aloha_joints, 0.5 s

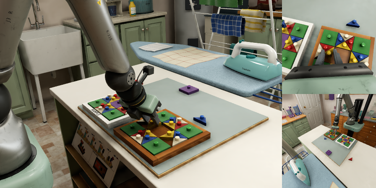R joints 48 26 34 140 -38 -12 -1, 465 -50 53, 53 19 -83, 35 -94 0, 28. Torso joints 540. Base. Camera 35 -686 473, 49 78 -40, 83 -56 -7
[0.835, 0.448, 0.594, 2.452, -0.672, -0.202, -0.013, 0.25, 0.540, 0.000, 0.000, 0.000]

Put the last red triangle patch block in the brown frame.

[0.902, 0.425, 0.729, 2.420, -0.715, -0.085, 0.049, 0.25, 0.540, 0.000, 0.000, 0.000]
